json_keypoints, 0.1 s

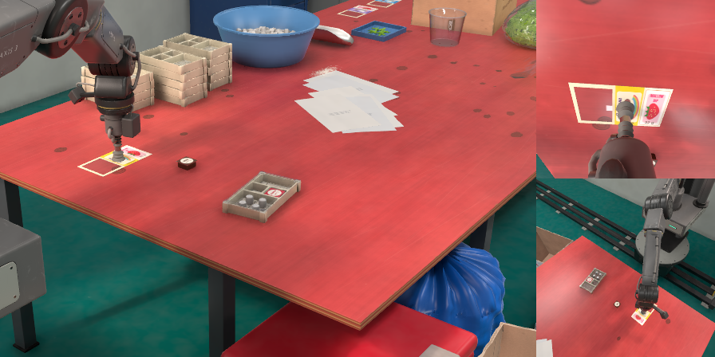R 647 258 0, 0 0 -100, 95 31 0, 0. Base. Camera -382 -844 680, 72 54 -43, 60 -80 2
{"arm": {"points": [646.5, 258.2, 119.7, 637.1, 254.9, -0.3, 656.1, 261.0, -0.3]}, "base": [0.0, 0.0, 0.000]}

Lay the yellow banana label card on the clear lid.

{"arm": {"points": [646.4, 258.3, 125.7, 637.1, 254.9, 5.7, 656.1, 261.0, 5.7]}, "base": [0.0, -0.2, 0.000]}
